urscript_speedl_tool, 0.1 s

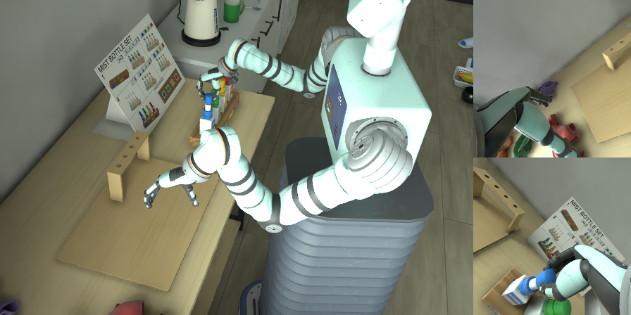R -22 939 1361, 0 100 0, -96 0 29, 18, tips 12 22 104, 21 52 106, 5 54 105. L -81 822 775, 0 100 0, 100 0 2, 81, tips 13 10 103, 18 -89 104, 3 -89 105. Base. Camera 1926, 5 66 75, 100 -7 0

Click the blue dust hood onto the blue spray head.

speedl(in_tool([0.002, 0.002, 0.005, 0.00, 0.00, 0.00]), a=5) # right
rq_move(245) # right
set_thumb([0.003, -0.033, 0.015]) # right
set_index([-0.001, 0.021, 0.008]) # right
set_middle([0.002, 0.023, 0.010]) # right
speedl(in_tool([0.000, 0.000, 0.000, 0.00, 0.00, 0.00]), a=5) # left
rq_move(0) # left
set_thumb([0.000, 0.000, 0.000]) # left
set_index([0.000, 0.000, 0.000]) # left
set_middle([0.000, 0.000, 0.000]) # left
set_base([0.000, 0.000, 0.00])
